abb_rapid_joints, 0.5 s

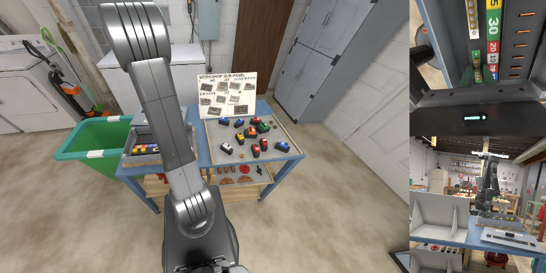R joints -17 31 113 0 36 110, 415 37 55, 0 0 -100, 100 -6 0, 25. Torso joints 457. Camera -91 -14 667, 66 -12 -74, -18 -98 0
MoveAbsJ [-16.6,31.4,113.0,-0.3,35.5,110.1], vmax, fine, tool0;
g_MoveTo 24.8;
Set_torso [457.0];

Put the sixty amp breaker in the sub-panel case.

MoveAbsJ [-16.7,28.0,112.2,-0.3,39.9,110.1], vmax, fine, tool0;
g_MoveTo 25.1;
